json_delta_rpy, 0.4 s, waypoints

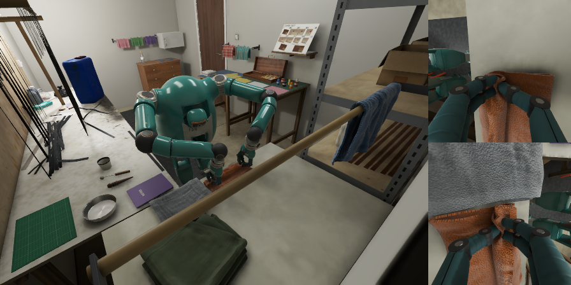R 413 -90 852, -29 -2 -96, -96 -4 29, 0, tips 0 -8 143, 12 10 145, -12 9 145. L 400 125 853, -29 0 -96, 96 4 -29, 1, tips 0 7 143, 12 -11 146, -12 -12 146. Base. Camera 1040 -444 1554, -72 43 -54, 54 84 -5

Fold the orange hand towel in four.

{"right": {"position": {"x": -20.8, "y": -0.5, "z": -4.0}, "rotation": {"roll": 0.3, "pitch": -0.9, "yaw": 0.0}, "thumb": {"thumb_x": 0.0, "thumb_y": 18.1, "thumb_z": -10.1}, "index": {"index_x": 0.0, "index_y": -15.7, "index_z": -7.2}, "middle": {"middle_x": 0.0, "middle_y": -13.8, "middle_z": -6.9}}, "left": {"position": {"x": -20.4, "y": -0.7, "z": -4.4}, "rotation": {"roll": 0.2, "pitch": -1.1, "yaw": 0.0}, "grip": 0.00, "thumb": {"thumb_x": 0.0, "thumb_y": -17.3, "thumb_z": -9.4}, "index": {"index_x": 0.0, "index_y": 17.4, "index_z": -8.2}, "middle": {"middle_x": 0.0, "middle_y": 18.3, "middle_z": -8.0}}}
